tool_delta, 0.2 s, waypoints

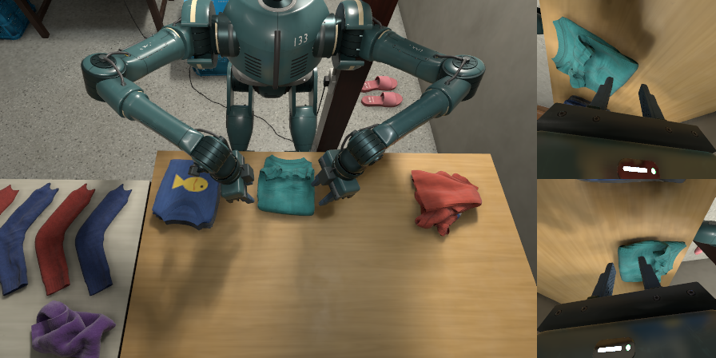R -39 751 326, 33 94 3, -10 0 99, 40. L 147 751 324, -30 95 -7, 30 2 -95, 46. Base. Camera 859, 1 90 43, 100 -2 0

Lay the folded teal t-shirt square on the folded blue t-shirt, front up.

R493498506501497504500 L502502501504497511500
